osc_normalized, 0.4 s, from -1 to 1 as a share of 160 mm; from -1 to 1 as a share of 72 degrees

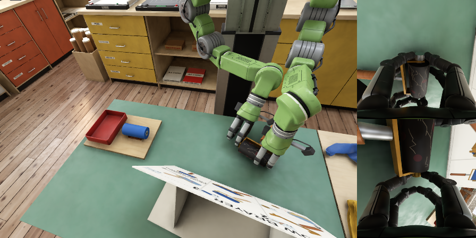R 451 -42 31, 52 -32 -79, 70 -37 61, 15, tips 19 -15 146, 18 16 146, -18 6 142, -18 -6 142. L 514 69 32, 0 0 -100, 85 -53 0, 16, tips 19 22 146, 18 -10 147, -18 -40 146, -18 36 146. Base. Camera 884 -123 603, -65 -20 -73, -21 97 -8

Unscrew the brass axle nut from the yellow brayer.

[-0.003, 0.001, 0.008, -0.033, -0.048, -0.001, 1.00, 0.000, 0.000, 0.000, 0.000, 0.008, 0.004, 0.000, 0.000, 0.000, 0.000, 0.000, 0.000, 0.000, 0.000, 0.000, 0.000, 0.000, 0.000, 0.98, 0.000, 0.000, 0.000, 0.000, 0.000, 0.000, 0.000, 0.000, 0.000, 0.000, 0.000, 0.000, 0.000, 0.000, 0.000]
